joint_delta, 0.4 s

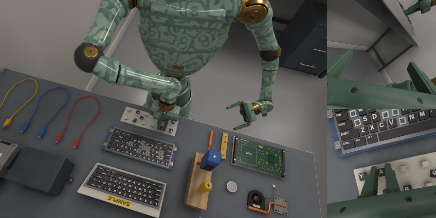R joints 89 16 -112 108 -152 91 86, 439 -48 884, 35 -7 -93, -19 -98 0, 15. L joints -8 43 -19 57 -55 93 -137, 281 331 747, 46 -88 -9, -74 -44 51, 110. Torso joints 355. Base. Camera 786 -64 1658, -49 2 -87, -8 99 7

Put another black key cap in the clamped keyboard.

R516489536388569465402485 B500500500
